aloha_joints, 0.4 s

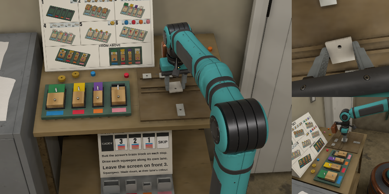R joints 9 -5 113 0 72 3, 586 -86 28, 0 0 -100, 22 98 0, 48. Camera -591 485 1211, 68 -26 -69, -37 -93 -1
[0.164, -0.086, 1.964, 0.003, 1.264, 0.057, 0.44]

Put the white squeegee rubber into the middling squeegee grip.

[0.138, -0.086, 1.942, 0.003, 1.287, 0.083, 0.35]
